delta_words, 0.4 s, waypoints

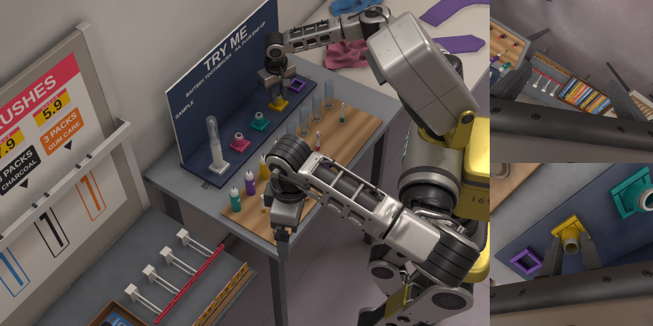R -12 1457 1446, 0 100 0, -86 0 -52, 26. L 6 1038 683, 0 100 0, -27 0 -96, 110. Base. Camera 1514, -6 77 63, 100 8 0

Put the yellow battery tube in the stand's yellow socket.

R down 1 open 18 L right 0 B500500500
